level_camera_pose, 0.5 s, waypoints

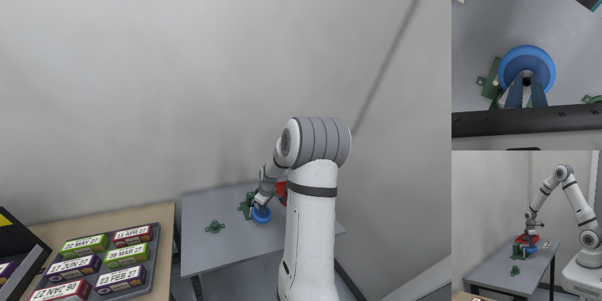R 183 641 494, 0 100 0, -70 0 -71, 12. Camera 744, 0 52 86, 100 0 0
R546660374500600500430500429012

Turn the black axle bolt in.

R546660374500600500431500428027
